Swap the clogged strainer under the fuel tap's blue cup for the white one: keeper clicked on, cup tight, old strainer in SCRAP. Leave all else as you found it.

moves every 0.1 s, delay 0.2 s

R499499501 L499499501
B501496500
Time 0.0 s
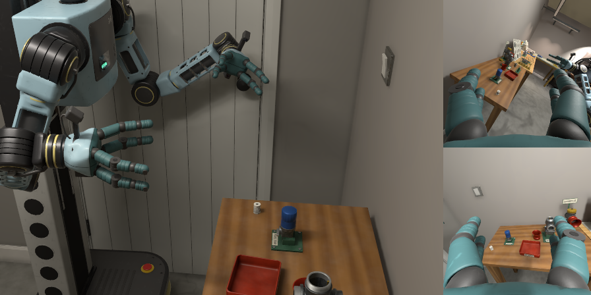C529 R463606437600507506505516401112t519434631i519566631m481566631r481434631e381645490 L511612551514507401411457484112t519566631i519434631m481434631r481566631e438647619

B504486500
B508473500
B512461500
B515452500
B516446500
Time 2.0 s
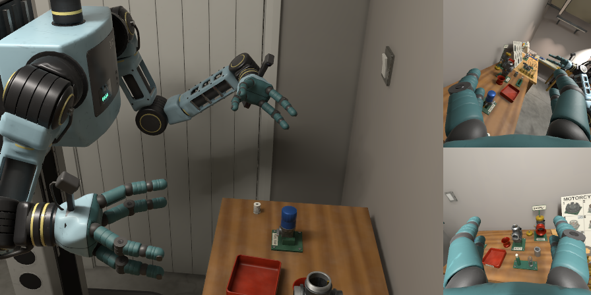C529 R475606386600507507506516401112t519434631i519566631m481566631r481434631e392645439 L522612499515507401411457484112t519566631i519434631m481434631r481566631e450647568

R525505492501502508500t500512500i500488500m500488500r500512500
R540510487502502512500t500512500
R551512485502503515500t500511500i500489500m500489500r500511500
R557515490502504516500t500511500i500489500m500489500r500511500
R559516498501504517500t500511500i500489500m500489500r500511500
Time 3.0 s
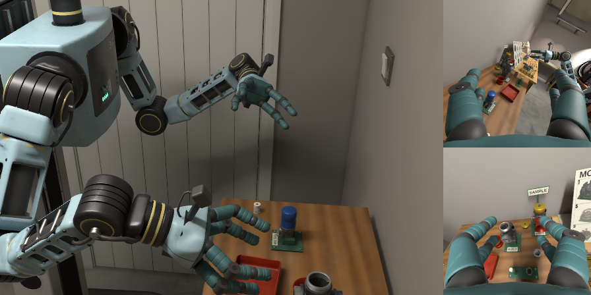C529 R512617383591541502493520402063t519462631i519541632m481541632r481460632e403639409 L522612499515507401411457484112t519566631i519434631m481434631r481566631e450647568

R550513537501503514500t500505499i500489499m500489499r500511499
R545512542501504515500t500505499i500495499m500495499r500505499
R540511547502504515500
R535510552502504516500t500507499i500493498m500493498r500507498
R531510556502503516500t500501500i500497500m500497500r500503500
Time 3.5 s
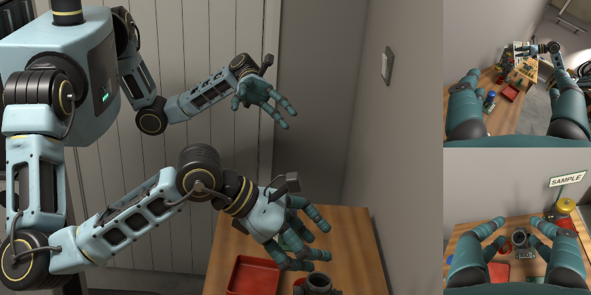C529 R536624398578562498483519403038t519474631i519527631m481527631r481473631e425631397 L522612499515507401411457483112t519566631i519434631m481434631r481566631e449647568

R525510560502503517500t500505499i500490498m500490498r500510498
R518511562502503518500t500498501i500501501m500501501r500499501
R510512563502503520500
R504513563502504521500t500497501m500504501
R496516562503504522500
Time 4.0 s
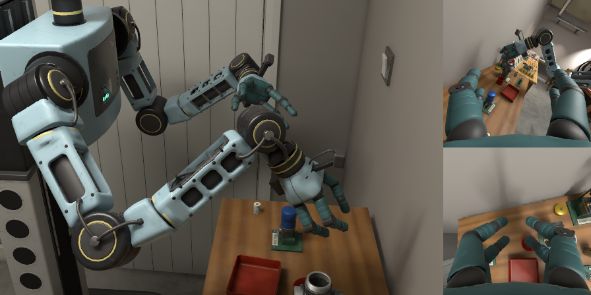C529 R548631424559581497473516405028t519478631i519522630m481522630r481478630e451627405 L522612499515507401411457484112t519566631i519434631m481434631r481566631e449647568

R490518561503504522500
R484522558503504523500
R481524554503504523500
R479526547503504522500e514496531
R479527540503504520500e510494519
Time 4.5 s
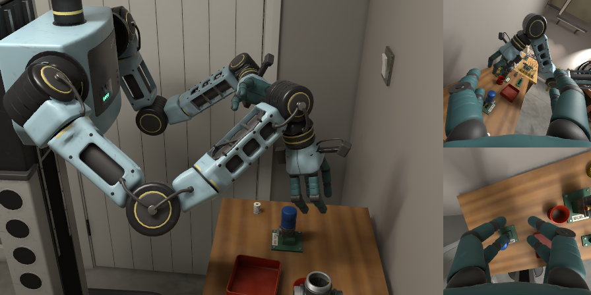C529 R545639449530595497463509408033t519475631i519525631m481525631r481475631e468625423 L522612500515507401411457484112t519566631i519434631m481434631r481566631e449647568

R482523530502503515500e508494510
R487517520501502511500e505496506
R493509511e503498504
R496505504
R498502501501500500500
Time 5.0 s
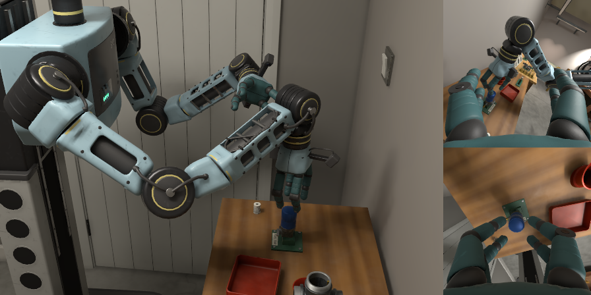C529 R536650467501600499456499410033t519475631i519525631m481525631r481475631e473623432 L522612500515507401411457484112t519566631i519434631m481434631r481566631e449647568

hold
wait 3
R499499500
R498498500
hold
hold
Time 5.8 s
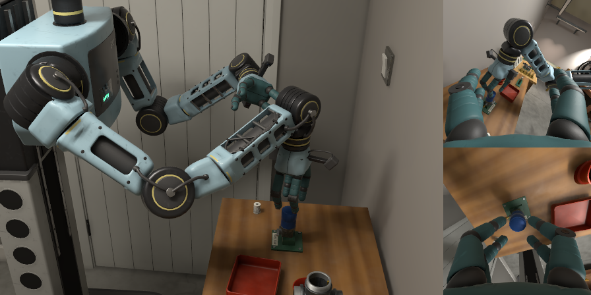C529 R536651467500600500456500410033t519475631i519525631m481525631r481475631e473623433 L522612500515507401411457484112t519566631i519434631m481434631r481566631e449647568

R499500500
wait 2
R499511500
R499522499
R498526499500501501500
R498523499
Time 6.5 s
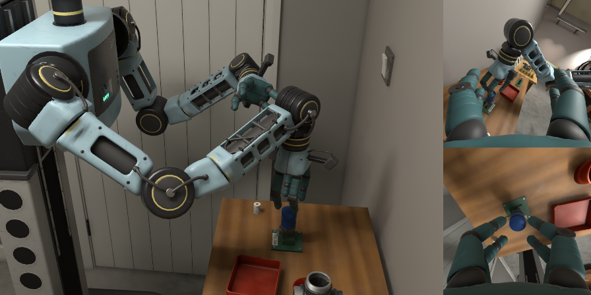C529 R535651467500600500456500410033t519475631i519525631m481525631r481475631e472624432 L522612500515507401411457484112t519566631i519434631m481434631r481566631e449647568

R499514500
R499506500
hold
hold
hold
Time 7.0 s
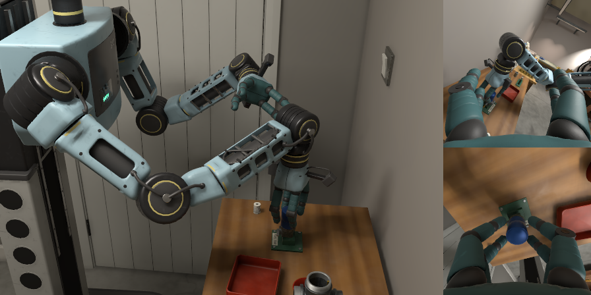C529 R535661467499600500456499410033t519475631i519525631m481525631r481475631e470626433 L522612500515507401411457484112t519566631i519434631m481434631r481566631e449647568

R499499500500499499500t500512500i500488500m500489500r500512500
hold
R499499500500498500500t500512500i500488500m500488500r500512500
R499499500500497500500t500502499i500497499m500497499r500503499
R499499500500493500500t500505497i500492496m500493497r500507496
R499500500500488500500t500509495i500487493m500489494r500512494
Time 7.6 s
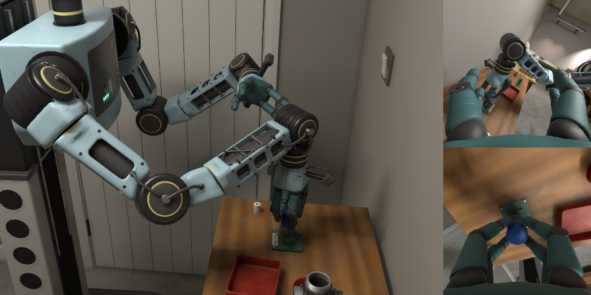C529 R535661467500600500456500410016t519484632i519516631m481517631r481484631e470626432 L522612500515507401411457484112t519566631i519434631m481434631r481566631e449647568

R499499500501482500500i500486494m500488495
R499498500501474500500t500510496i500486494m500488495r500512495
R499498500500460500500t499510496i500483493m500488495r500514494
R499498500500448500500t499511496i500481492m500487495r500515493e506488488
R499497500500440500500t499510496i500479490m500486494r500518492
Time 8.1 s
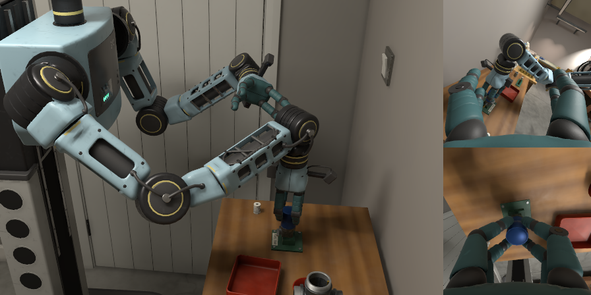C529 R535661467499600500478500403010t520488630i519514630m481511629r481488629e470626431 L522612500515507401411457484112t519566631i519434631m481434631r481566631e449647568

R499497500501436500500t498509496i500480491m500486493
R500497501501435500500t498510496i500479491m500486493r500518492
R499497501501435500500t497508497i500482493m500489495r500514494
R499497501501436500500t498510496i500480491m500487493r500516492
R499497501501436500500i500479490m500485492r500517491
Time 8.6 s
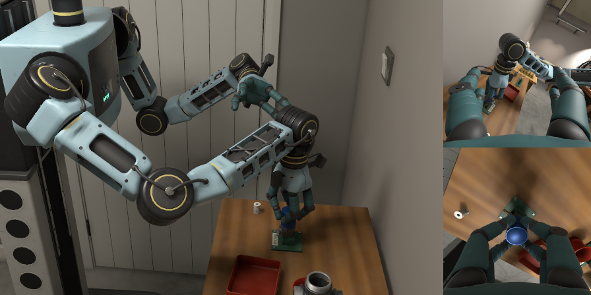C529 R535661467500600500563500422006t521491629i519513630m481508628r481490629e472621426 L522612499515507401411457484112t519566631i519434631m481434631r481566631e449647568

R499498501500436500500t498511495
R499498501500436500500
R498497501500437500500e505487494
R498497501500437500500
R498498501500436500500
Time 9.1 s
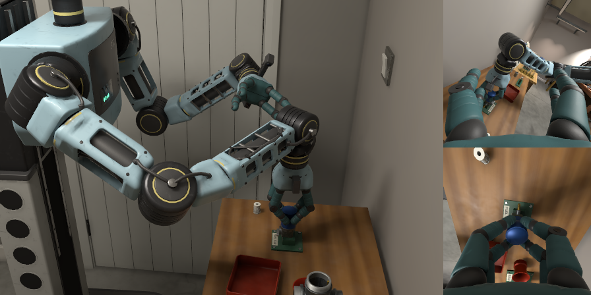C529 R535661467500600500600500502006t521491629i519513630m481508629r481490629e474617422 L522612499515507401411457484112t519566631i519434631m481434631r481566631e449647568

R498498501500436500500
R498498501500436500500
R497498501500436500500
R497498500500436500500
R497498500500437500500
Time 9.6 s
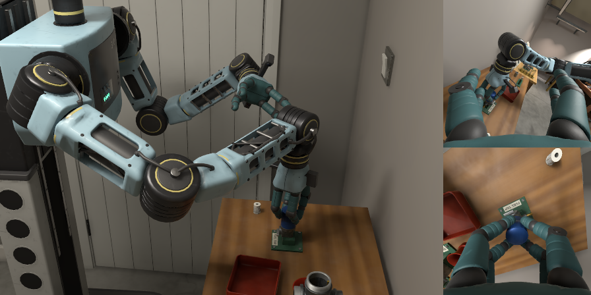C529 R536661467500600500544500590006t521491629i519513630m481508629r481491629e475612420 L522612500515507401411457484112t519566631i519434631m481434631r481566631e449647568

R497498500500437500500
R497498500500437500500e504489498
R497498499500436500500
R498498499500436500500
R498498499500436500500
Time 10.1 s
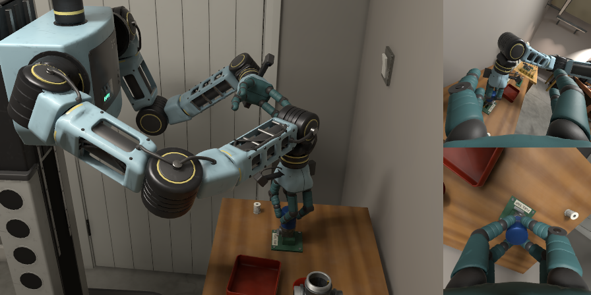C529 R536661467500600500456499590006t521491629i519513630m481508629r481490629e476608418 L522612500515507401411457484112t519566631i519434631m481434631r481566631e449647568

R498498499500436499500
R498498499500437499500
R499498499500440500500
R499498499500459500500
R499498499500480500500
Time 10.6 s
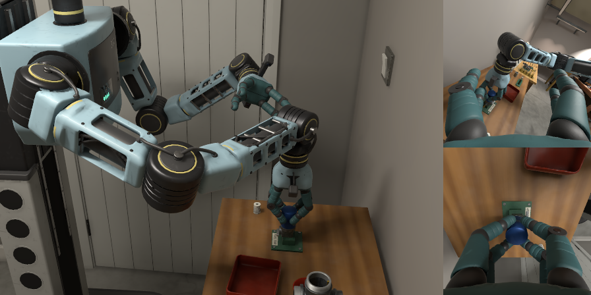C529 R535661467500600500400500501006t521491629i519513630m481508629r481490629e477605417 L522612500515507401411457484112t519566631i519434631m481434631r481566631e449647568

Rt497508496i500483492m500489494r500514493
Rt497510495i500480490m500487493r500516492
Ri500479490m500486493r500517492
Rt498511495i500480490
R499498499500501500500t498505497i500487494m500492496r500510495
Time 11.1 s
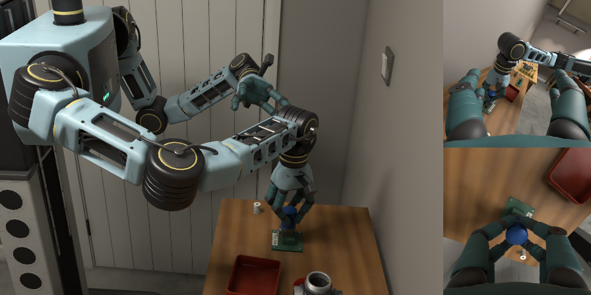C529 R535661467499600500406499465007t521490630i519513630m481508629r481490629e477604417 L522612500515507401411457484112t519566631i519434631m481434631r481566631e449647568

R499498499500503500500t498495500i500500499m500505500r500497500
R499498499500507500500t498487501i500509500m500514502r500487501
R499498499500511500500t498487502i500511501m500515503r500486502
R499499499500517500500t499488502i500512501m500515502r500486502
R499500500500525500500t499495501i500507501m500508501r500492501
R499500500500540500500t500499500i500502500m500502500r500498500
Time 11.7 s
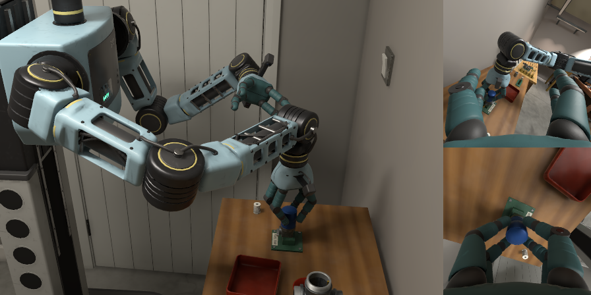C529 R535661467499600500404499472022t519480630i519518630m481517630r481482630e477604417 L522612500515507401411457484112t519566631i519434631m481434631r481566631e449647568

R499499500500553500500r500501500e500503501
R499499500500562500500t500501500i500499500
R499499500499565500500
R499500501499565500500
R499500501499565500500
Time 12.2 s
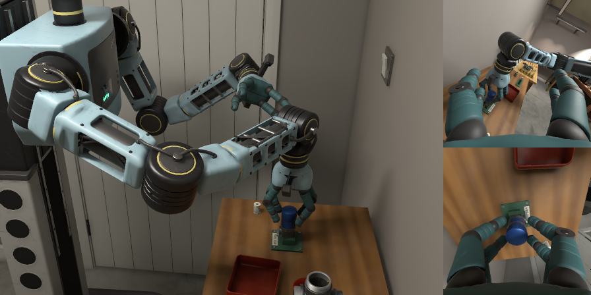C529 R535661467499600500407499536032t519476631i519524631m481524631r481476631e477606417 L522612500515507401411457484112t519566631i519434631m481434631r481566631e449647568

R499500501500565500500
R499500500500565500500
R499499500500565500500
R499499500499565500500e499505504
R499499500499565500500
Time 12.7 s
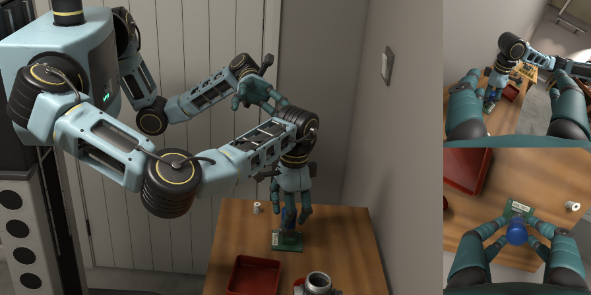C529 R535661467499600500483500599032t519476631i519524631m481524631r481476631e476610419 L522612500515507401411457484112t519566631i519434631m481434631r481566631e449647568

R499500500499565500500
R499500500500566499500
R499499500500566499500
R499499500500565500500
R499499500500565500500
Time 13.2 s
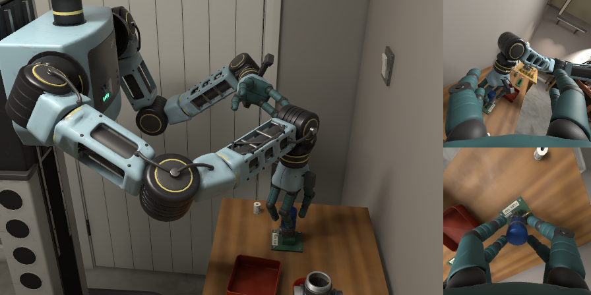C529 R535661467499600500576500565032t519476631i519524631m481524631r481476631e475613421 L522612500515507401411457484112t519566631i519434631m481434631r481566631e449647568

R499500500500565500500
R499500500499565500500e497508507
R499500500499565500500
R499499501499565500500
R499499500500565500500
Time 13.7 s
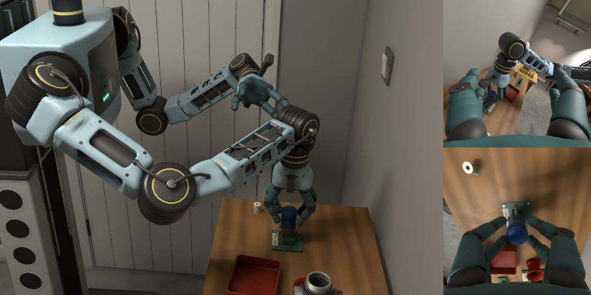C529 R535661467499600500595501468031t519476631i519524631m481524631r481476631e473618424 L522612500515507401411457484112t519566631i519434631m481434631r481566631e449647568

R498499500500565500500
R498500500499565500500
R499500501499565500500e497509511
R499500500499565500500
R499499500499561499500
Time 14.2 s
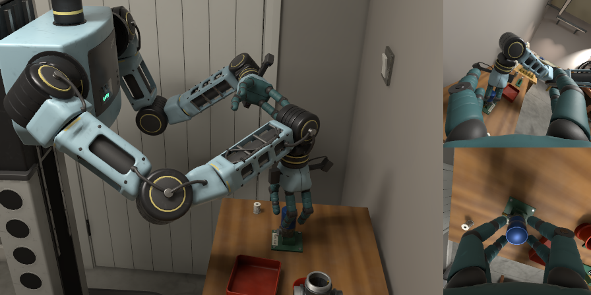C529 R535661467499600501522501402031t519476631i519524631m481524631r481476631e471623428 L522612500515507401411457484112t519566631i519434631m481434631r481566631e449647568

R499499500499542500500
R499499501499521500500
hold
hold
hold
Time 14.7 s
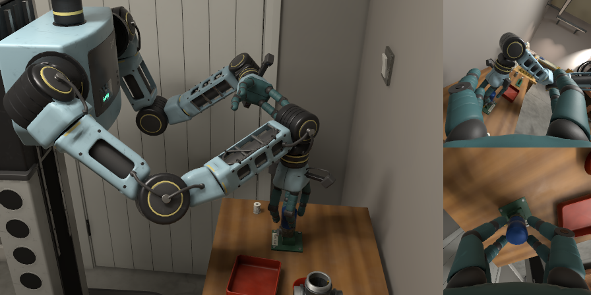C529 R535661467499600500447500415031t519476631i519524631m481524631r481476631e470626433 L522612500515507401411457484112t519566631i519434631m481434631r481566631e450647568

R499499500500498500500t500506500i500494500m500494500r500506500
R499499500500497500500i500489500m500489500r500511500
R499500500500494500500t500506500i500493500m500495500r500505500
R499500500500490499500t500506500i500495500m500494500r500506500
R499499500501483499500t500502499i500498499m500498499r500502499
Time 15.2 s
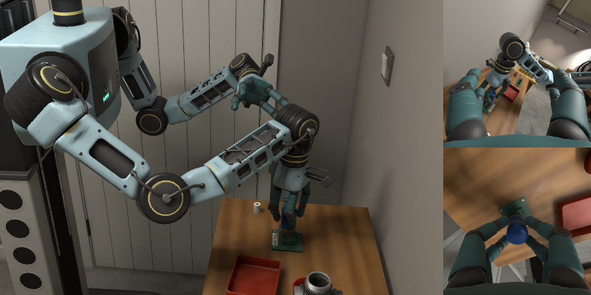C529 R535661467499600500448499415021t519481631i519518631m481518631r481482631e470626433 L522612500515507401411457484112t519566631i519434631m481434631r481566631e449647568

R499499500501474500500t500504498i500493497m500493497r500507497
R499499500500460500500
R499499500500447500500i500494498m500496498
R499498500500438500500i500494498m500496499e506486486
R499498500501435500500t500503499i500492497m500495498r500506498
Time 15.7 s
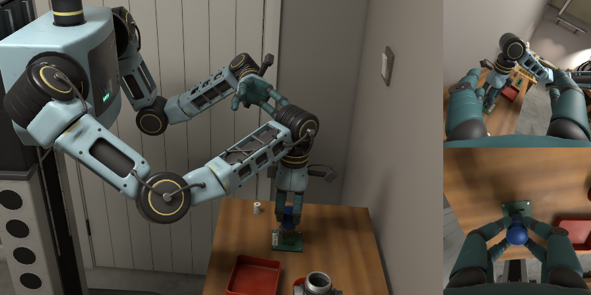C529 R535661467500600500486500401014t519485630i519515630m481513630r481487630e471625431 L522612500515507401411457484112t519566631i519434631m481434631r481566631e449647568

R499498500501435500500t500504499i500491497m500493498r500507498
R499498500501435500500t500505498i500490496m500492497r500508497
R499498500500435500500t500505498i500489496m500491497r500509497
R499498500500435500500
R499498500500435500500
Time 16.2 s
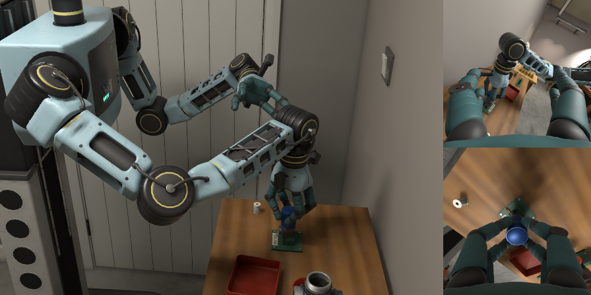C529 R535661467500600500577500436012t519486630i519514630m481513630r481487630e473620425 L522612500515507401411457484112t519566631i519434631m481434631r481566631e449647568

R499498501501435500500
R499498501501435500500r500509496
R499498500501434500500
R498498501500434500500e505487494
R498498501500435500500
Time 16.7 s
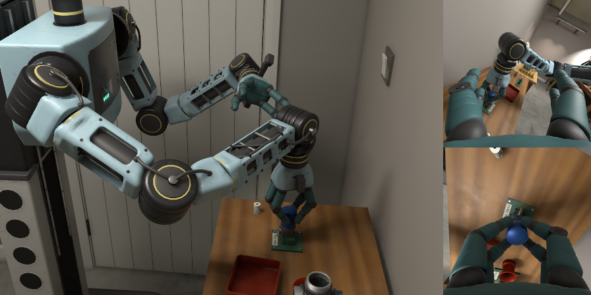C529 R535661467500600500594500533011t519486630i519513630m481512630r481488630e474616422 L522612499515507401411457484112t519566631i519434631m481434631r481566631e449647568

R498498500500435500500
R498498500500435500500m500491496
R498498500500435500500
R498498500500435500500
R498498500500435500500
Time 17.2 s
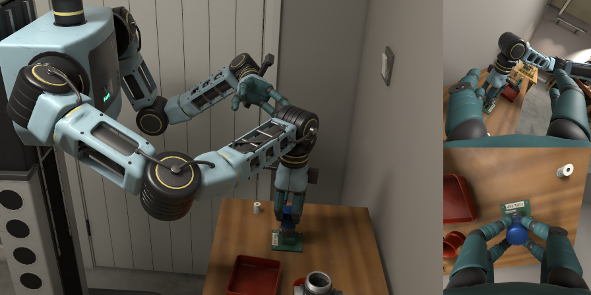C529 R536661467500600500530500595011t519486630i519513630m481512630r481488630e476611419 L522612500515507401411457484112t519566631i519434631m481434631r481566631e449647568

R498498500500434500500
R498498500500434500500
R498498500500435500500
R498498500500435500500e503490499
R499498499500435500500
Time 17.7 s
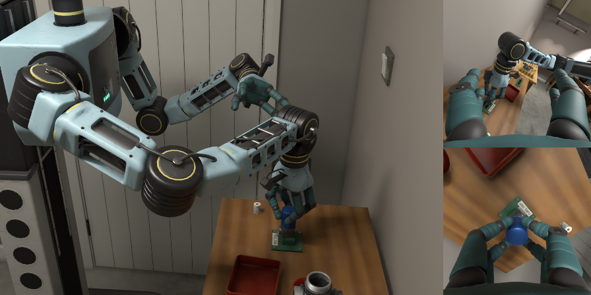C529 R535661467500600500426500568011t519486630i519513630m481512630r481487630e477608418 L522612500515507401411457484112t519566631i519434631m481434631r481566631e449647568

R499498499500435500500
R499498499500439500500
R499498499500457500500
hold
Rt499504499i500492497m500494498r500508497
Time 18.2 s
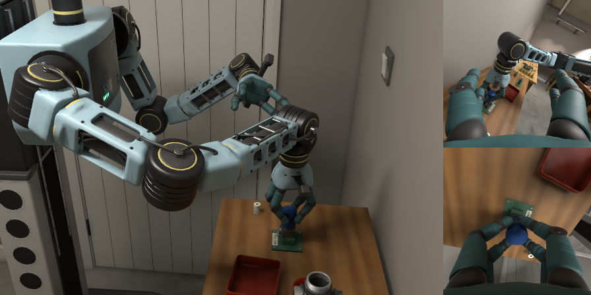C529 R535661467499600500403499476011t519486630i519513630m481512630r481487630e477604417 L522612500515507401411457484112t519566631i519434631m481434631r481566631e449647568

Rt499505498i500491496m500492497r500509496
Rr500510496
Rt500505498r500509496
R499498500500501500500t500502499i500495498m500496498r500505498
R499498500500503500500t500495501i500504500m500505500r500496500
R499498500500506500500t500491501i500510501m500511501r500490501
R499499500500510499500t500491501i500510501m500511501r500489501
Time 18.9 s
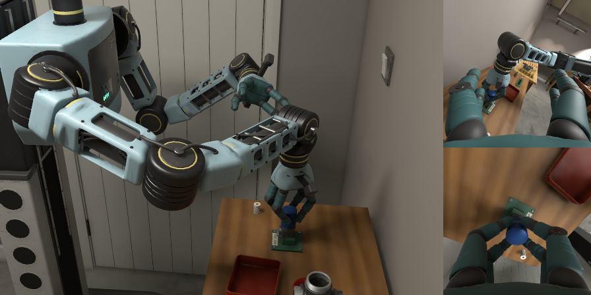C529 R535661467499600500406499466011t519486630i519513630m481512630r481487630e477604417 L522612500515507401411457484112t519566631i519434631m481434631r481566631e449647568

R499499500500517500500i500509501m500510501r500490501
R499500500500526500500i500504501m500504501r500495501
R499500500500540500500i500501500r500499500
R499500500500553500500e500503501
R499499500499561500500t500501500
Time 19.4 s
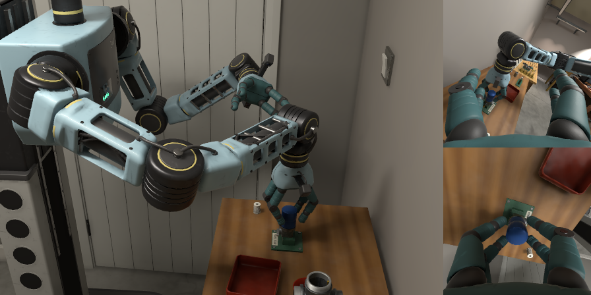C529 R535661467500600500401500486031t519476631i519524631m481524631r481476631e477604417 L522612500515507401411457484112t519566631i519434631m481434631r481566631e449647568

R499499500499565500500
R499499500500565500500
R498500501500565500500
R499500500500565500500
R499500501500565500500
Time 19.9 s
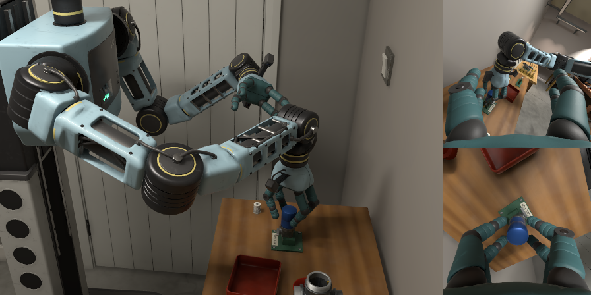C529 R535661467500600500429500571030t519477631i519523631m481524631r481476631e477607418 L522612500515507401411457484112t519566631i519434631m481434631r481566631e449647568

R499499500500565500500
R499499500500565500500
R499499500499566500500e498506504
R499500500499566500500
R499500501500565500500
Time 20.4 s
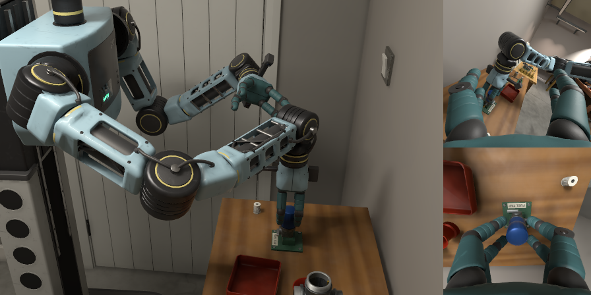C529 R535661467500600501524500597030t519477631i519523631m481524631r481476631e476611419 L522612500515507401411457484112t519566631i519434631m481434631r481566631e449647568

R499500500500565500500
R498500500500565500500
R499499500499565500500
R499499500499565500500
R499499500500565500500e498508507
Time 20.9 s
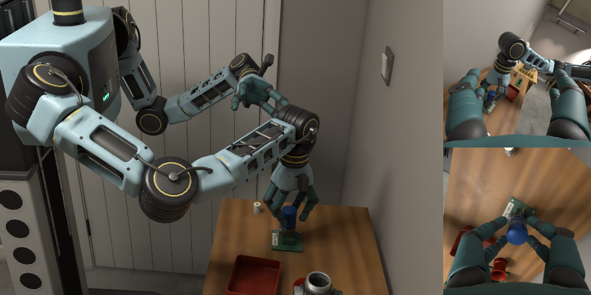C529 R535661467499600500596500529030t519477631i519523631m481524631r481476631e474615421 L522612500515507401411457484112t519566631i519434631m481434631r481566631e449647568

R499499500500565499500
R499499501500565499500
R499500500499565500500
R499500500499565500500
R499500500499565500500e497509511
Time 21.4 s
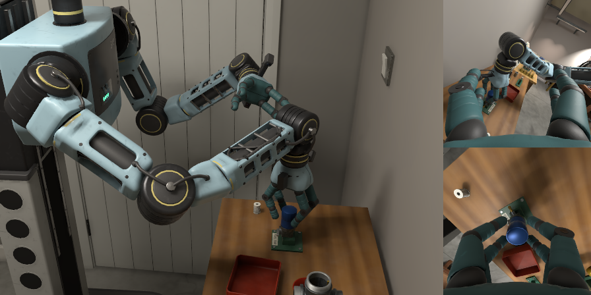C529 R535661467500600501574501433030t519477631i519523631m481524631r481476631e473619425 L522612500515507401411457484112t519566631i519434631m481434631r481566631e449647568

R499499500499565500500
R499499500500565500500
R498500500500562500500
R498500500499543500500
R499499501499521500500
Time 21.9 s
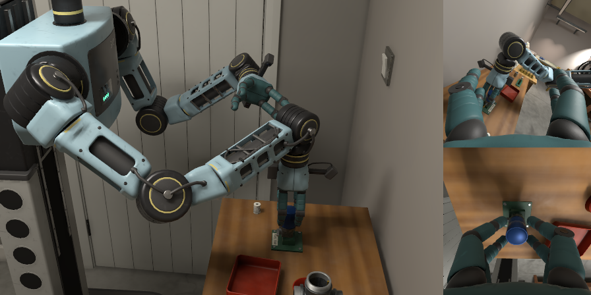C529 R535661467499600500481500402030t519477631i519523631m481524631r481476631e471624430 L522612500515507401411457484112t519566631i519434631m481434631r481566631e449647568

hold
hold
hold
R499500500500498500500t500505500i500494500m500494500r500505500
R499500500500497500500t500510500i500490500r500510500
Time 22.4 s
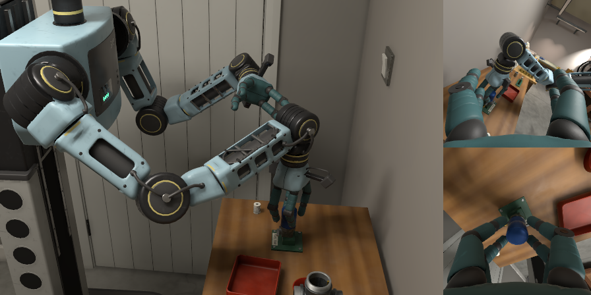C529 R535661467499600500445500416030t519477631i519523631m481524631r481476631e470626433 L522612500515507401411457484112t519566631i519434631m481434631r481566631e449647568

R499499500500493500500t500505500i500495500m500494500r500510500
R499499500500489499500t500505500i500495500m500494500r500504500
R499499500500483499500t499500500i500499500m500498500
R499499500500475500500t500504499i500494498m500494498r500504498e503494492
R499499500500460500500i500494498
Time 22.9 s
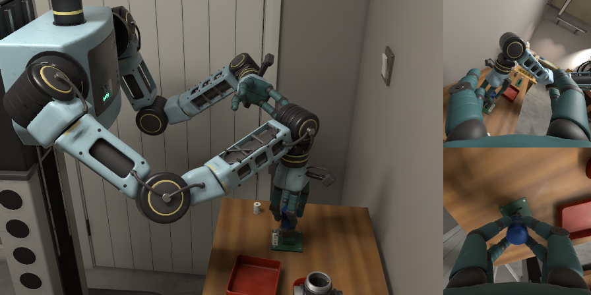C529 R535661467499600500452500412017t519484631i519517631m481517631r481485631e470626432 L522612500515507401411457484112t519566631i519434631m481434631r481566631e449647568

R499499499501447500500i500493498m500495498
R499498500501438500500t500503499i500493497m500495498r500505498
R499498500501436500500t500504499i500492497m500494498r500507498
R499498500500435500500t500505498i500491496m500493497r500508497
R499498500500435500500i500490496m500492497r500509497e505486489
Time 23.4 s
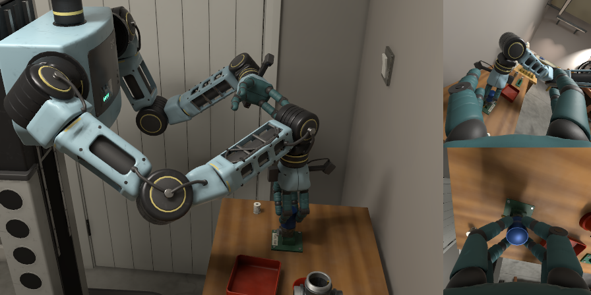C529 R535661467500600500526500403012t519486630i519514631m481514630r481486630e472623428 L522612500515507401411457484112t519566631i519434631m481434631r481566631e449647568

R499498500500434500500t499506497i500489495m500491496r500510496
R499498500501435500500t499505498i500489496
R499498500501435500500
R499498500501435500500m500492497
R499498500500434500500
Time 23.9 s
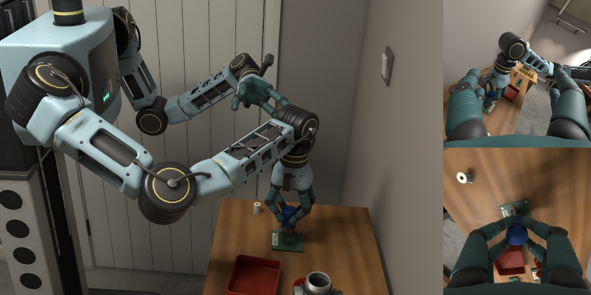C529 R535661467500600500596500472010t519488630i519514630m481513630r481487630e474617423 L522612500515507401411457484112t519566631i519434631m481434631r481566631e449647568

R499498500500435500500
R498498500500435500500
R498498500500435500500
R499498500500434500500
R499498500500434500500e504488496
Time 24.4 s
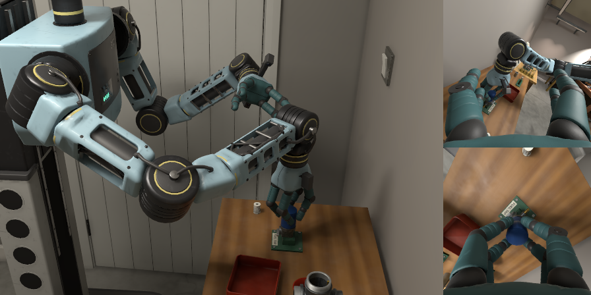C529 R535661467500600500573500568010t519488630i519514630m481513630r481487630e475613420 L522612500515507401411457484112t519566631i519434631m481434631r481566631e449647568

R499498500500435500500
R498498500500435500500
R498498500500435500500
R498498500500435500500
R499498500500435500500
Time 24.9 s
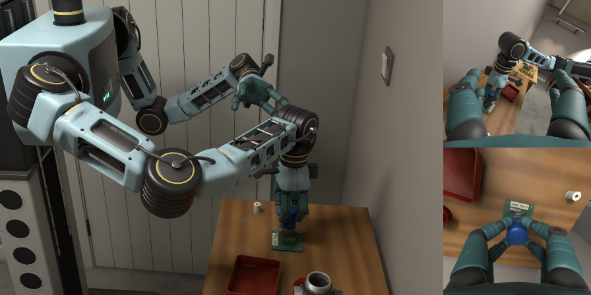C529 R535661467500600500479500598010t519487630i519513630m481513630r481487630e476609418 L522612500515507401411457484112t519566631i519434631m481434631r481566631e449647568

R499498500500434500500
R498498500500434500500
R499498500500435500500
R499498500500435500500e503490499
R499498500500438500500
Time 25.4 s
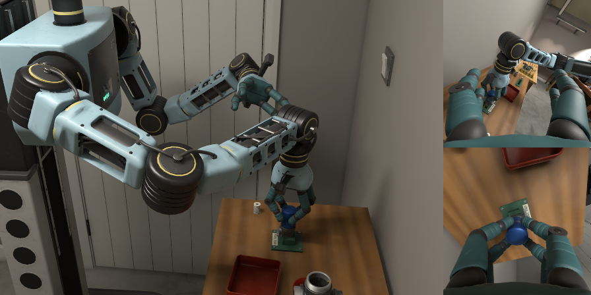C529 R535661467500600500405500532010t519487630i519513630m481513630r481487630e477606417 L522612500515507401411457484112t519566631i519434631m481434631r481566631e449647568

R498498500500457500500
hold
Rt500504498i500492497m500495498r500508497
Rt500503499i500494498m500497499r500507498
Rr500506498
